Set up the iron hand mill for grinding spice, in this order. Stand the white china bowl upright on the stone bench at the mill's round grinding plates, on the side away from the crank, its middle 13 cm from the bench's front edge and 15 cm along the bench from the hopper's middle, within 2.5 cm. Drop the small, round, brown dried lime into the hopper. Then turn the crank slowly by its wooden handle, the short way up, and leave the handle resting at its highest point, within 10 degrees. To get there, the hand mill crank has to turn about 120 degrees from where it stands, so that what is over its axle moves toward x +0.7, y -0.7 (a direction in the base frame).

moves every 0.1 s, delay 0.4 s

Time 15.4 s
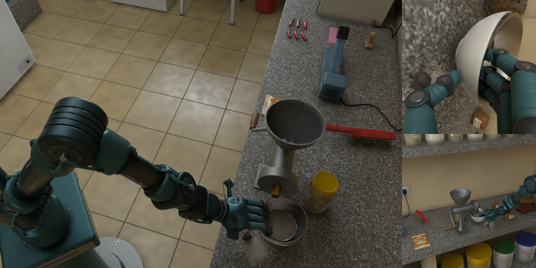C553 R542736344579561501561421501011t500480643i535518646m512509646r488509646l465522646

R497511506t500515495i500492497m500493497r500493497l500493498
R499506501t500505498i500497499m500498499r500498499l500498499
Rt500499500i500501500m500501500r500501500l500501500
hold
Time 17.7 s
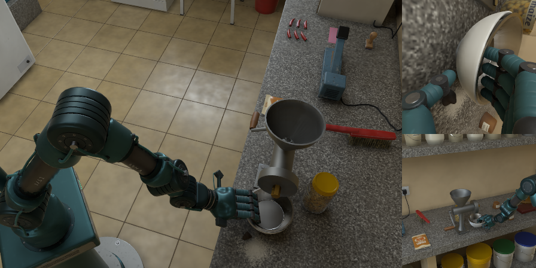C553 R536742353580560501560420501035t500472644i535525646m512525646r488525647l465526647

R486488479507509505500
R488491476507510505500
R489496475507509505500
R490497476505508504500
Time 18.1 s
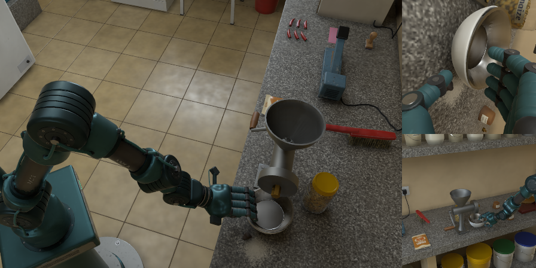C553 R531734351579561500561421497048t500467644i535532647m512532646r488533647l465532647

R494499484
R498499494501502501500
R500500499
hold
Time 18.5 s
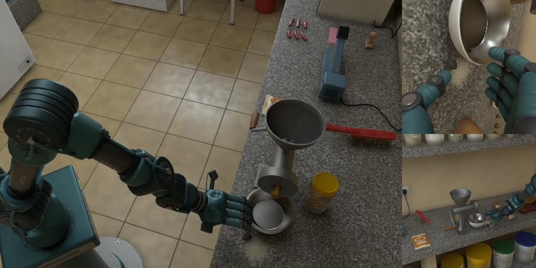C553 R525731341574567496565427480049t500465644i535533647m512533646r488533647l465533647

hold
Rt500497501i500504501m500503501r500502501l500504501
Rt500487504i500517502m500512503r500512503l500517501
Rt500473504i500543498m500524503r500522503l500543498
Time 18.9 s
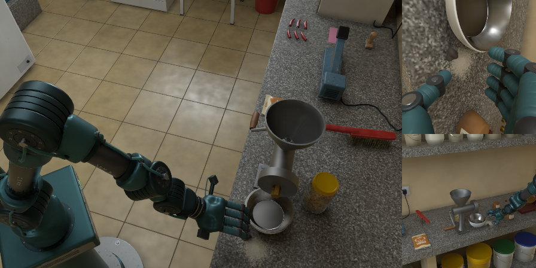C553 R524730338573568495565428477049t500465644i535533647m512533646r488533647l465533647

Rt500464500i500558487m500535500r500534500l500558487
Rt500470498i500546486m500527498r500531497l500553482
Rt500480497i500529487m500520497l500533483
Ri500516489
Rt500491498i500510492l500505495
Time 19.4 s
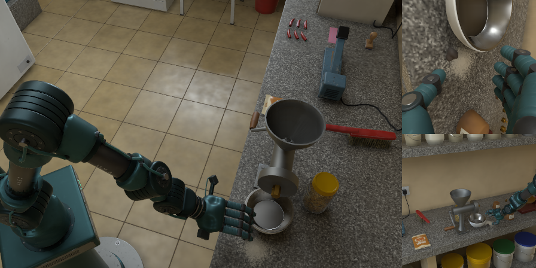C553 R524730338573568495565428477078t500452648i535558649m512548650r488548650l465558649

Ri500506495
R500500500501500500500t500500499m500497500r500497500
R500501499502502501500t500506499m500493500r500493500
R501501498503503503500t500510499m500490500r500490500
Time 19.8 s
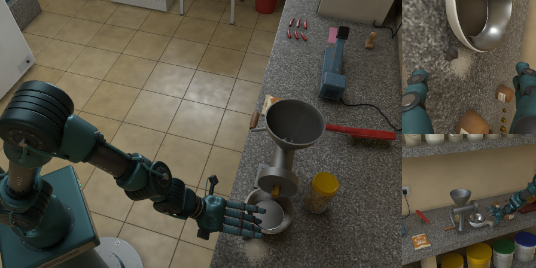C553 R524730338573568495565428477126t500429646i535598633m512573647r488573647l465601631

R501502498504504503500t500509498m500490499r500490499
R501503498505504504500t500508498m500490499r500490499
R501503498506505504500t500507499m500490499r500489499
R502503497506506505500t500507500m500490500r500489500
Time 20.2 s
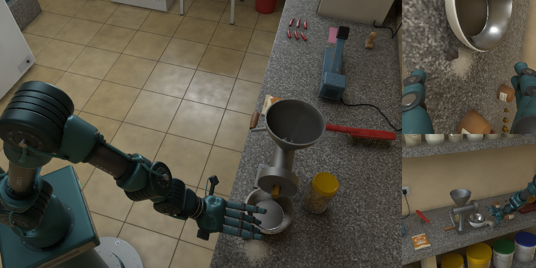C553 R524731338573569495566429475121t500430646i535603629m512569647r488569647l465598633

R502504497507507505500t500507500m500489500r500489500
R502504497507507505500t500507500m500488499r500488498
R502504497508508506500t500508500m500488495r500488494
R502504497508508506500t500509500m500488490r500488489
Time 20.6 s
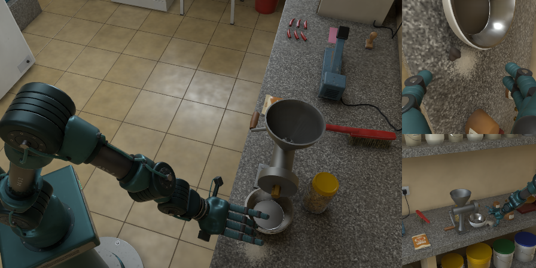C553 R525732337568573496567435466099t500438644i535603629m512556646r488556646l465598633

R502504497508509506500t500509499m500489486r500489486
R501504496507509506500t500510497m500490488r500494492
R502504496507509506500t500511493m500496493r500496494
R502504496507509505500t500511490m500497497r500497498
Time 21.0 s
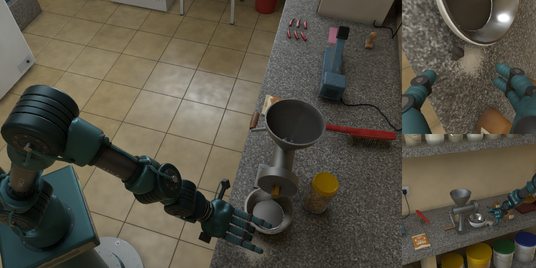C553 R526733336562578496568444452078t500445645i535603629m512542644r488541643l465598633

R502504497507509505500t500510488
R502504497507509505500t500508489m500499500
R502504497507509506500t500503494
R502505497507509506500t500502496
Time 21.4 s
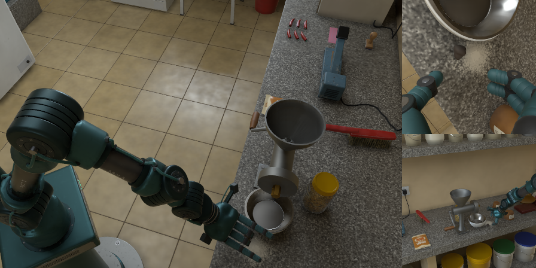C553 R526735334555584498564456437055t500458640i535603629m512531631r488531631l465598633

R502505497506509505500t500502498
R502504497506509505500t500500502i500499501m500498499r500498499l500504496
R502503497506508504500t500499501i500499500m500499500r500500499
R501503497505508504500t500500501
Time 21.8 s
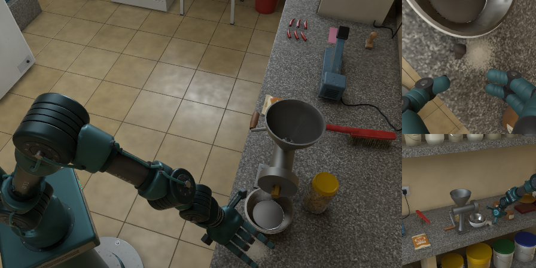C553 R527737333549587499560466427046t500466629i535603629m512530631r488530631l465598633

R501503497504508504500t500503499i500498502m500498500r500498500l500503497
R501503498504507504500t500505498i500496503m500497499r500496499l500499500
R501503498504506503500i500494505m500497499l500496503
R501503498503505503500t500501500i500502499m500502501r500502501l500506495
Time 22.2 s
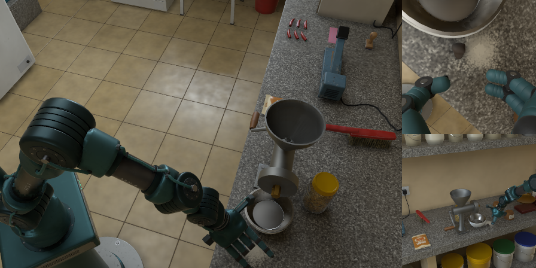C553 R527738332543590501552476418045t500466629i535602630m512529630r488529630l465598633

R502503499503505502500t500499500m500503501l500506495
R503505500502504502500
R504507501502503502500l500504496
R503506502501502501500l500504497
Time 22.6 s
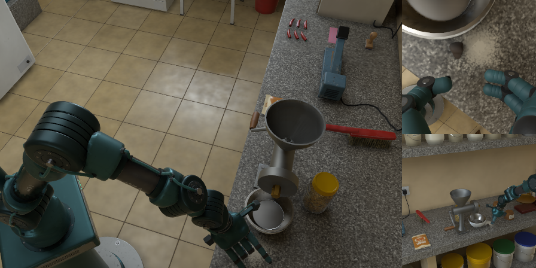C553 R527740331539592502545483413039t500469628i535597633m512527630r488526629l465593637

R502503501
hold
hold
hold
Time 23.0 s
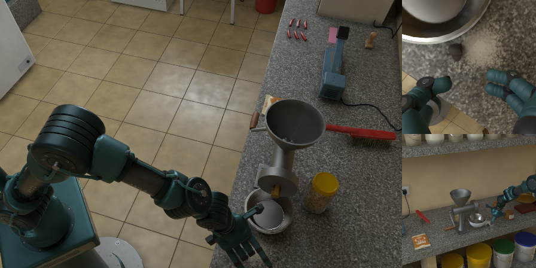C553 R529742331536593503541487410043t500468628i535602629m512530631r488530631l465601631

R504507504500502500500
R508514508500504500500
R511520511500504501500
R511519510500503500500
R511518509500502500500
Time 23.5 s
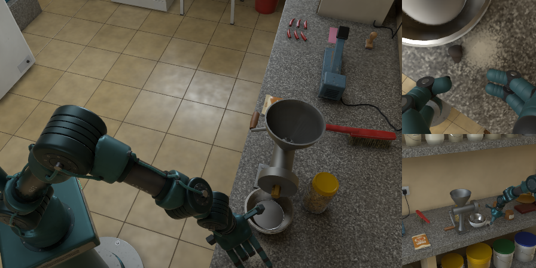C553 R529742331537593503540487409043t500468628i535602629m512530631r488530631l465603629

R509515507
R507512505
R505509504
R503506502
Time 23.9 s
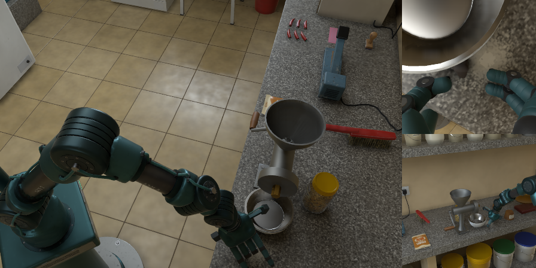C553 R534750336536593501536487408043t500468628i535602629m512530631r488530631l465603629

hold
Rt500502502m500496500r500496500
Rt500504502m500495500r500495500
Rm500495500r500495500
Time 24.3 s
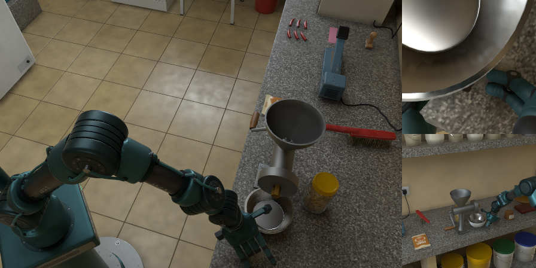C553 R536753337536593501535487407042t500469627i535602629m512530631r488530631l465603629

Rm500495500r500495500
Rm500495500r500495500
Rt500502502m500495500r500495500
Rt500502502m500495500r500495500
R500504499t500503501m500495500r500495500
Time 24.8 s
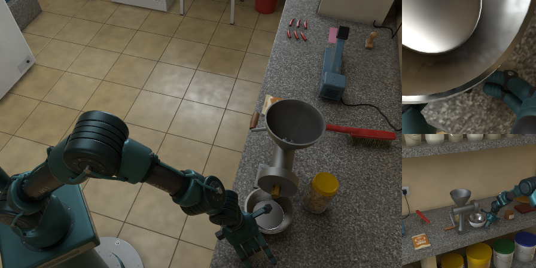C553 R536753337536593501536488407036t500471626i535602629m512526631r488526631l465603629

Rt500504501m500495500r500495500
Rt500504501m500495500r500495500
Rt500504501m500495500r500495500
Rt500504501m500495500r500495500
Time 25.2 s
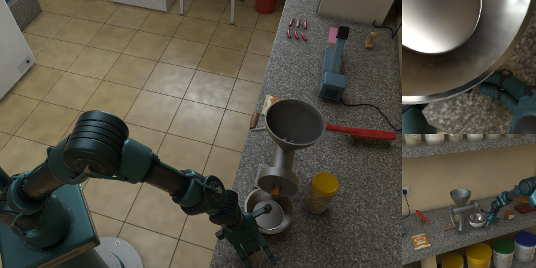C553 R536753337536593501536488407029t500473627i535602629m512520631r488521631l465603629

Rt500500501m500500499r500495500
Rr500495501
Rt500501500m500499499r500500501
Rt500503499i500498502m500496499r500500499l500497502
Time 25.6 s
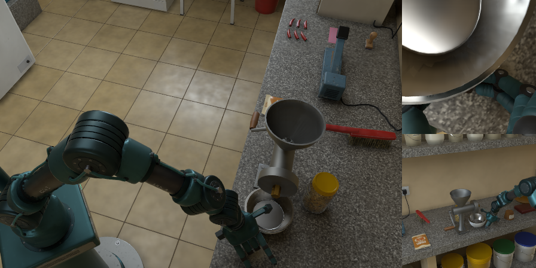C553 R536753337536593501535487407022t500476627i535602629m512515631r488516630l465603629

Rt500505499i500494505r500500499l500494505
Rm500496499r500499499l500494505
R499502499i500494505l500494505
R498499498i500494505l500494505
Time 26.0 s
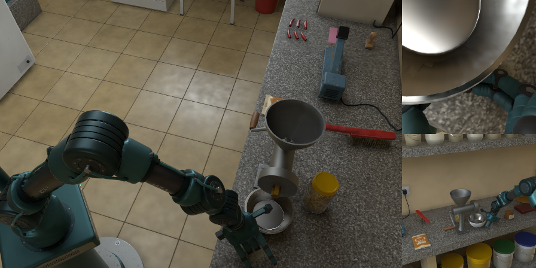C553 R536753337536593501535487407019t500476628i535602629m512515630r488512630l465603629

R496495497i500494505l500493505
R494491496
R493488496i500498502r500499500l500495503
R491486494i500501499l500497502
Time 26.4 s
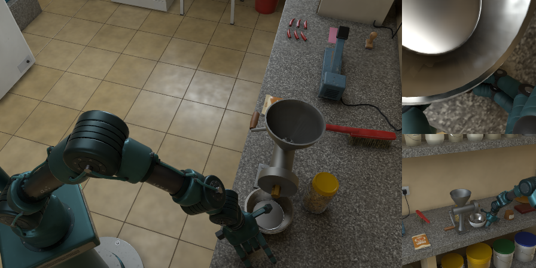C553 R536753337536593501535487407018t500477627i535597634m512514630r488512630l465597634

R490486494t500503499l500497501
R490488494i500503498
R493491496i500504497
R497495497
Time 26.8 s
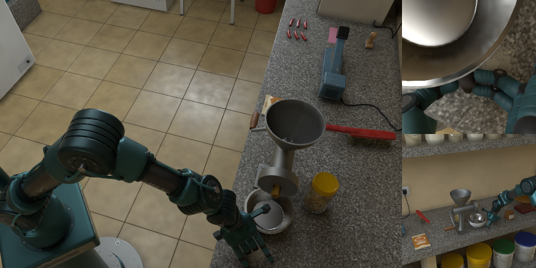C553 R534750336536593501535487407018t500477628i535592638m512514631r488512630l465590639

Rl500502499
hold
hold
R498489498500499499500
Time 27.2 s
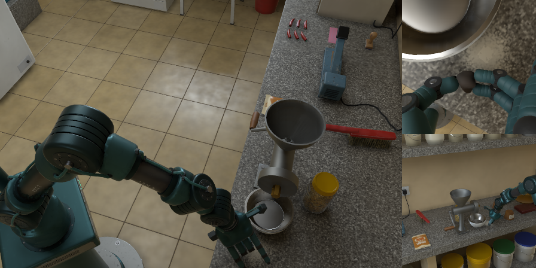C553 R530746334536593501535487407018t500477628i535592638m512514631r488512630l465587640

R497477495500497498500r500500501
R494466491500493495500
R493464490500490494500
R495461491499487491500
R500461497497484490500m500496498r500499499l500499501
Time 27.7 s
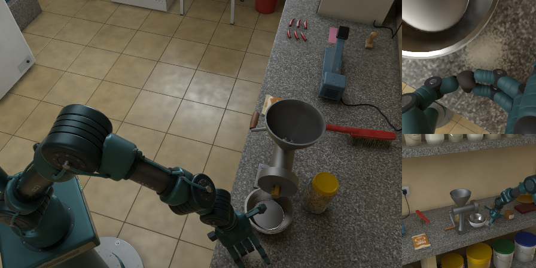C553 R530744333537593501536487408018t500477628i535592638m512514631r488512630l465589639

R506460504495483490500i500502499l500497502
R512459510494483490500t500505498i500501499m500494498r500497499l500496503
R517457517494484489500l500495503
R520454521494485489500i500499500
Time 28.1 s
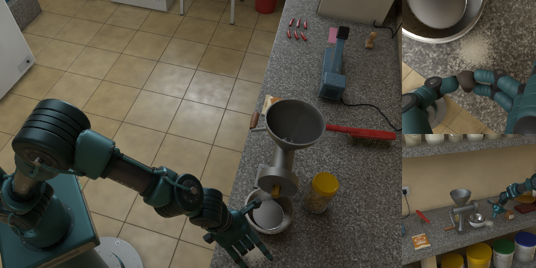C553 R528730330544590505546483413018t500477628i535592638m512514631r488513631l465589639

R522452524496488490500i500497502r500499500
R522450524498491492500i500495503
R520450524501494493500t500504499m500495498l500501499
R519448523503497494500i500498501l500503498
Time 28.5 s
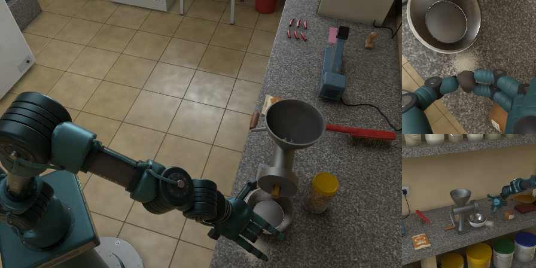C553 R532714333554583510561469427017t500477628i535592638m512514631r488512631l465586641

R517448522504501496500i500499500l500504498
R517447523504503497500
R517448525503504497500
R518451528502505496500
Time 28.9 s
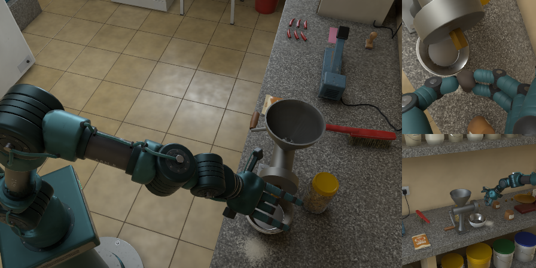C553 R542692344563576515566459437017t500477629i535588640m512514631r488512631l465584642

R519456535502507496500t500504498i500501499l500501499
R520463541503508497500
R520477546506509498500
R521490548509510499500t500505498i500500501l500499500
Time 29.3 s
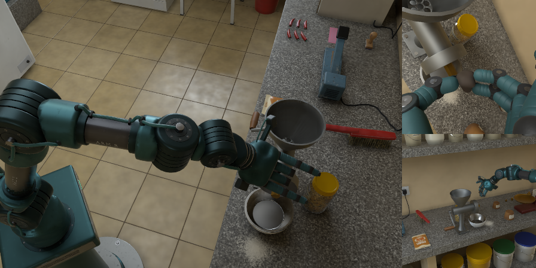C553 R548674352566573517562459433017t500477629i535587640m512514631r488512631l465588640

R520502545510510500500i500498502l500498501
R518509540510509500500t500505497i500496502l500496502
R514514532509507500500i500496502
R512517525507506500500i500497502l500497502
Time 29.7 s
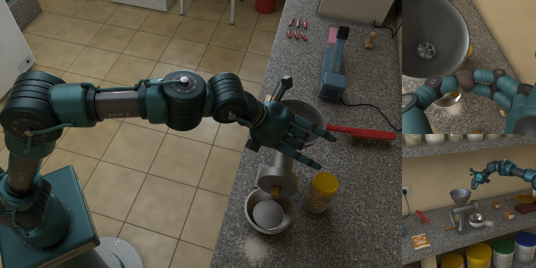C553 R555659367570570513553460425017t500477629i535588639m512514631r488512631l465588640

R510517516504504500500t500504498i500501500l500501500
R507516511502502500500t500503498m500496498
R504510503t500501500i500500499m500499500r500499500l500501499
R501505501501500500500t500499500i500499500m500501500r500501500l500499500
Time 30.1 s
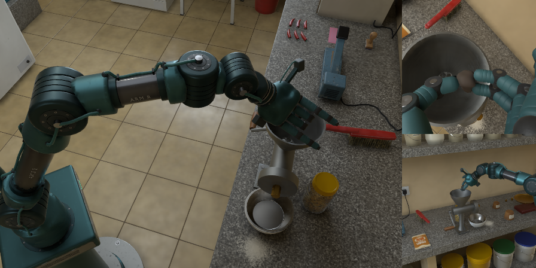C553 R562661383571569513544471415017t500477629i535585642m512514631r488512631l465585641

hold
Rt500499500m500501500r500502500
Rt500498500m500502500
Rt500497500i500503499m500504500r500504500l500502499
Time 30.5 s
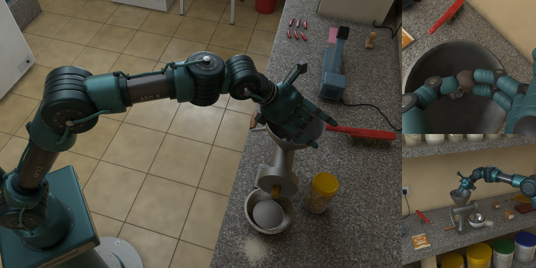C553 R565667388572568513540475412017t500477629i535585642m512514631r488512631l465586641

Rt500494500i500510494m500508500r500510500l500509494
Rt500492501i500512492m500510499r500512499l500514491
Rt500495500i500513491l500514491
Rt500498500i500510493l500510493
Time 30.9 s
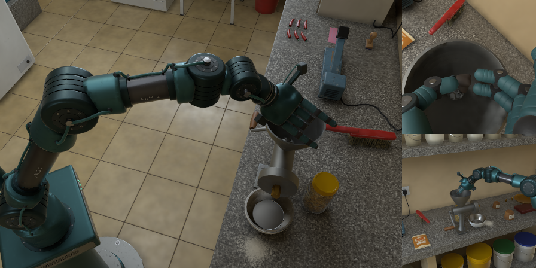C553 R565667388572568514540475412020t500476629i535584642m512515631r488513631l465585641

Rt500501499i500507495r500502500l500505496
Rl500502498
Rl500503497
Ri500501499
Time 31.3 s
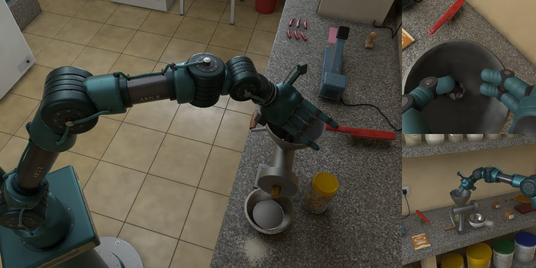C553 R565667388572568514540475412035t500471629i535595635m512524631r488524630l465597634

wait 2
R497491500499500500500t500497500m500503500r500504500
R492483500498500499500t500493501m500507501r500507501
R487476505497499498500t500490506m500510506r500510506
R485477512497498498500t500487511m500510510r500510510
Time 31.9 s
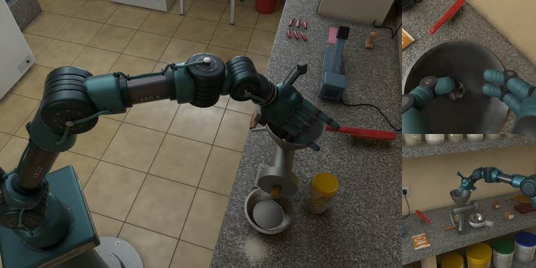C553 R565667388572568514540475412036t500472628i535602630m512526631r488526630l465600632

R483482524498498498500t500490511m500509511r500510511
R484490531
R485501534498499500500
R488509528496498501500t500498503
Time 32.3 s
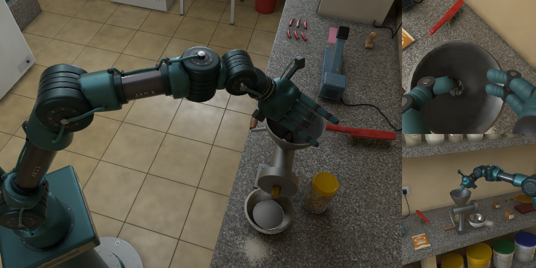C553 R562661389573567513541472413049t500466631i535602629m512534634r488533634l465600632

R492510517496497501500t500499501
Rt500501499
hold
Rt500501499
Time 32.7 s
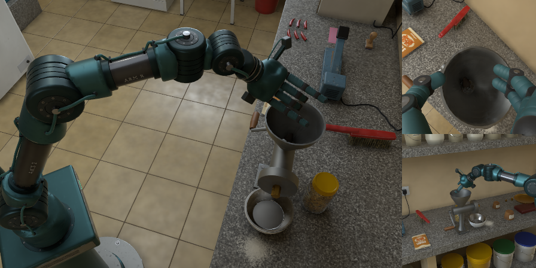C553 R556657399574567512542470414065t500458640i535602629m512541643r488541643l465600632

hold
Rt500498501i500499501m500502501r500501501l500502498
Rt500490504i500492506m500508503r500509503l500497502
Rt500478506i500482513m500519505r500520505l500486510
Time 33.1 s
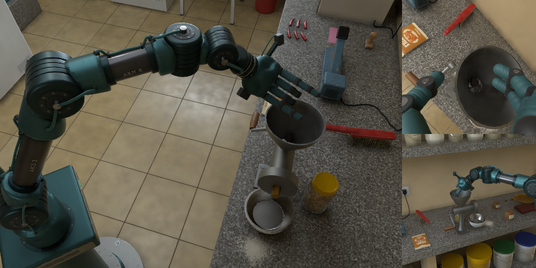C553 R554660403573568512544467416067t500456641i535602629m512541643r488541643l465600632

Rt500473504i500479514m500527503r500528503l500478513
Rt500475501i500479512m500525501r500520502l500483510
Rt500484499i500485507l500492503
Rm500507499r500506499l500500499
Rt500495498l500501498
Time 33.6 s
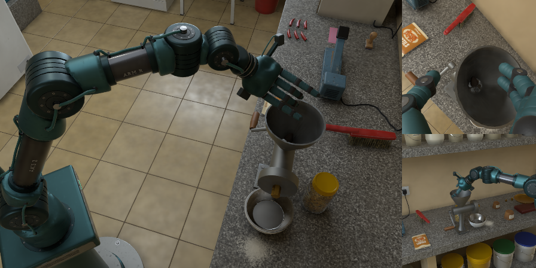C553 R554660403573568512544468416090t500445645i535592637m512553647r488555647l465590639

Rl500502498
R500501501499499499500t500501499i500496500m500497500r500497500l500498498
R499502504497498499500t500505499i500493500m500493500r500493500l500496497
R497503508494496498500t500508500i500491500m500490500r500490500l500493497
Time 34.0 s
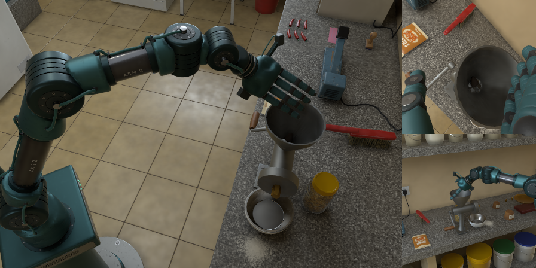C553 R554660403573568512544468416126t500427646i535574646m512574647r488571647l465573649

R496504510492494498500t500510500i500490500m500489500r500489500l500494497
R495504512491492497500t500510499i500489499m500489499r500489499l500494498
R495505514490491497500t500508499i500489499m500490499r500489499l500492499
R494506515488490496500t500507500i500489500m500490500r500489500l500490500
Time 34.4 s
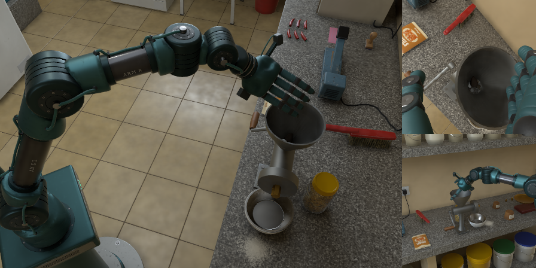C553 R554660404573567512545465418121t500429645i535569647m512569647r488568647l465567649

R494506516487490496500t500506499i500490500m500490500r500490500l500489500
R493506517487490496500t500507499i500489500m500489500r500489500l500489500
R493507518487490496500t500508499i500488500m500488500r500488500l500488500
R492508517486490496500t500509500i500488500m500488500r500488500l500488500
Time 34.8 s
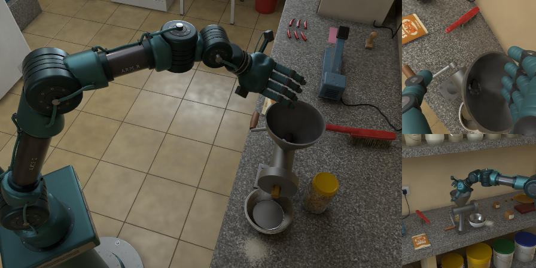C553 R552662409574566511552453429098t500439645i535555646m512556646r488554646l465558646

R492510518486490496500t500510500i500488500m500488500r500488500l500488500
R492512517486490496500t500511500i500495500m500495500r500495500l500489500
R491516518486490496500t500511500i500495500m500495500r500495500l500495500
R491521518486491496500t500511500i500497500m500496500l500495500
